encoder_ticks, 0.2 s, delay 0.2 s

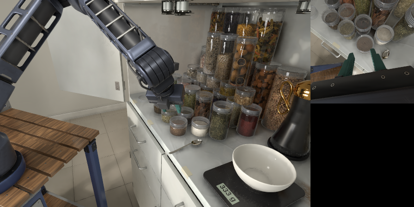R joints 95 -46 98 123 87 78 48, 659 267 131, 6 57 -82, 99 4 10, 42. Camera 818 -293 453, -33 83 -46, 93 37 0
3133,1523,3161,3447,3035,2939,2594,42

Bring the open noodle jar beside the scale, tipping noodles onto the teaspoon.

3079,1552,3141,3513,3173,2887,2719,49
